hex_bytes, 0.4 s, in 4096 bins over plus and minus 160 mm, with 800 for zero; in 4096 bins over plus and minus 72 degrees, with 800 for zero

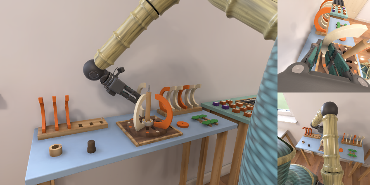R -18 215 789, 71 58 41, 44 9 -89, 22. Camera 348, 1 24 97, 100 -3 0

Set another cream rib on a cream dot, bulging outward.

7EE801811800800800FEF
